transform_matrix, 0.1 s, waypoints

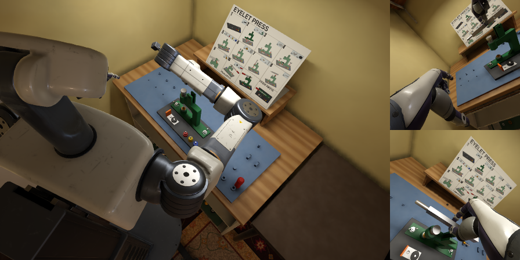R 560 -25 272, 2 -1 -100, 90 -43 2, 0, tips 15 36 124, 16 58 126, 7 45 63, -10 43 56, -22 41 51. L 420 300 221, 32 -12 -94, -88 32 -34, 71, tips 15 12 123, 15 -105 123, 6 -44 74, -10 -41 66, -22 -40 59. Base. Camera -52 -281 961, 49 16 -86, 39 -92 5
right matrix: 0.434 0.901 0.017 0.560 0.901 -0.434 -0.011 -0.025 -0.002 0.020 -1.000 0.272; gripper: 0.000; thumb: 0.015 0.036 0.124; index: 0.016 0.058 0.126; middle: 0.007 0.045 0.063; ring: -0.010 0.043 0.056; little: -0.022 0.041 0.051
left matrix: -0.344 -0.884 0.318 0.420 -0.939 0.323 -0.118 0.300 0.001 -0.339 -0.941 0.221; gripper: 0.071; thumb: 0.015 0.012 0.123; index: 0.015 -0.105 0.123; middle: 0.006 -0.044 0.074; ring: -0.010 -0.041 0.066; little: -0.022 -0.040 0.059
base: 0.000 0.000 0.000

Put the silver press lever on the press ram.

right matrix: 0.427 0.904 0.002 0.555 0.904 -0.427 -0.007 -0.011 -0.005 0.005 -1.000 0.257; thumb: 0.018 0.054 0.117; index: 0.019 0.041 0.119; middle: 0.006 0.044 0.064; ring: -0.011 0.043 0.056; little: -0.021 0.041 0.052
left matrix: -0.337 -0.886 0.318 0.420 -0.942 0.318 -0.110 0.300 -0.004 -0.336 -0.942 0.221; gripper: 0.072; ring: -0.010 -0.041 0.067; little: -0.021 -0.040 0.058
